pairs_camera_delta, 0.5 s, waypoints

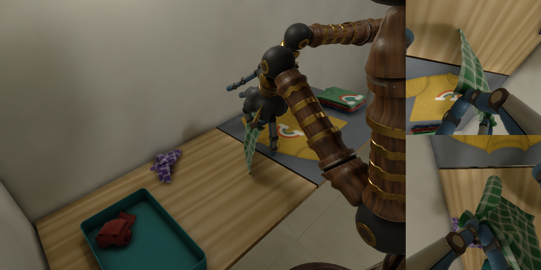R 219 -141 1050, -29 61 74, -21 71 -67, 0, tips 0 -2 180, 115 0 177, 5 14 180, -123 0 175. L 184 -38 902, -1 50 86, -94 28 -17, 0, tips 0 -4 174, 116 0 177, 0 -21 174, -129 0 171. Base. Camera 778, -8 -82 -57

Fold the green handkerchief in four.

R: position x=+30 y=+21 z=-12 rotation rx=+3.3 ry=-10.2 rz=-14.6 thumb thumb_x=+0 thumb_y=+35 thumb_z=-25 index index_x=+0 index_y=+0 index_z=+0 middle middle_x=-5 middle_y=-46 middle_z=-38 ring ring_x=-6 ring_y=+0 ring_z=-4 | L: position x=+89 y=+21 z=-19 rotation rx=-2.1 ry=-5.4 rz=-18.5 grip=+1 thumb thumb_x=+0 thumb_y=-22 thumb_z=-18 index index_x=+0 index_y=+0 index_z=+0 middle middle_x=+0 middle_y=+32 middle_z=-22 ring ring_x=+0 ring_y=+0 ring_z=-1 | base forward=+0 left=+0 turn_left=+0.0
